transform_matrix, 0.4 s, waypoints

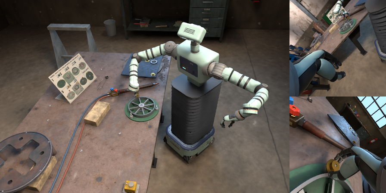R 430 -294 62, 0 0 -100, -77 -64 0, 35, tips 13 15 104, 20 63 105, 5 63 105. L 299 519 242, 0 0 -100, -64 77 0, 19, tips 13 -24 104, 18 -56 106, 3 -55 105. Base. Camera 1231 957 1361, -43 -61 -67, -78 63 -7
right matrix: 0.638 -0.770 0.002 0.430 -0.770 -0.638 0.001 -0.294 0.001 -0.003 -1.000 0.062; gripper: 0.035; thumb: 0.013 0.015 0.104; index: 0.020 0.063 0.105; middle: 0.005 0.063 0.105
left matrix: -0.766 -0.643 -0.003 0.299 -0.643 0.766 0.004 0.519 0.000 0.005 -1.000 0.242; gripper: 0.019; thumb: 0.013 -0.024 0.104; index: 0.018 -0.056 0.106; middle: 0.003 -0.055 0.105
base: 0.000 0.000 0.000

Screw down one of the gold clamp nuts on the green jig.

right matrix: 0.998 -0.062 -0.001 0.430 -0.062 -0.998 -0.001 -0.296 -0.001 0.001 -1.000 0.062; index: 0.020 0.064 0.105
left matrix: -0.766 -0.643 -0.002 0.299 -0.643 0.766 0.004 0.519 -0.001 0.004 -1.000 0.242; middle: 0.004 -0.055 0.105
